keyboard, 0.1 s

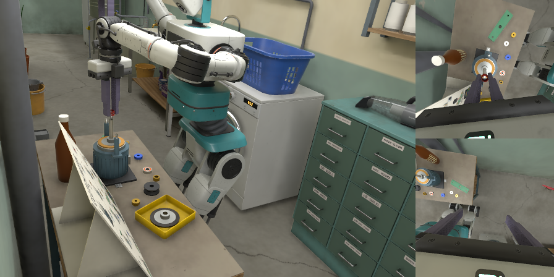R -390 227 1462, 0 100 0, -48 0 88, 128. L -264 429 1038, 0 100 0, 62 0 78, 20. Base. Camera 1432, 5 43 90, 99 -11 0

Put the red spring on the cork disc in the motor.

L> f8 x20
